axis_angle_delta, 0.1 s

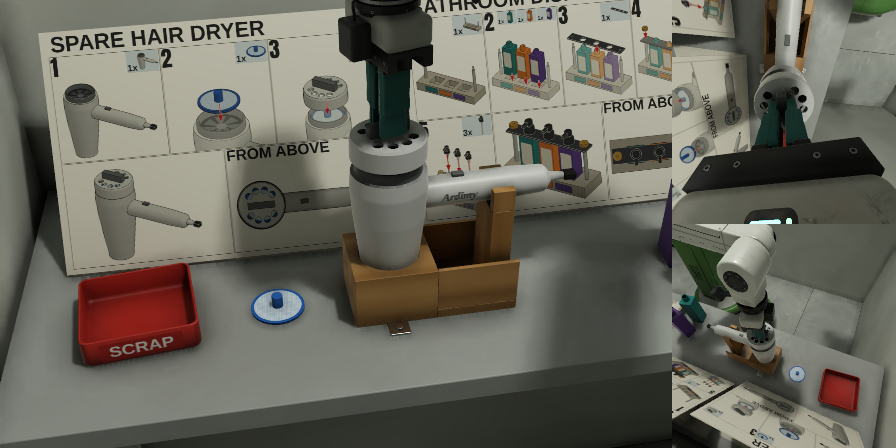R 501 -413 236, 0 1 -100, -30 95 1, 11. Camera 637 367 643, -8 -82 -56, -99 12 -4

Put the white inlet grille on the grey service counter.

position: 1.8 1.7 1.7; rotation: 0.00 0.00 -1.00 1.5; gripper: 0.0
